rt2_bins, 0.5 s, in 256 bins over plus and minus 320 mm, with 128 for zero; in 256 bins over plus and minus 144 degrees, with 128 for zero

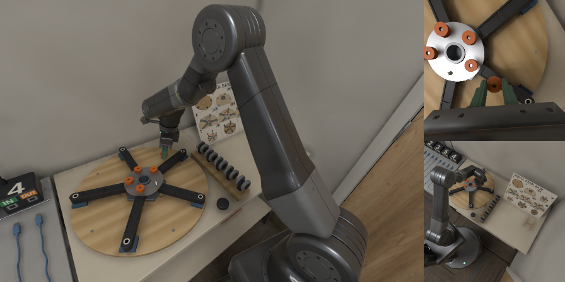R 620 188 101, 6 17 -98, 94 -33 0, 28. Base. Camera 14 311 641, 69 -39 -61, -43 -90 9

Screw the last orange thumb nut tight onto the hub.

0 111 139 128 128 128 177 220 128 128 128
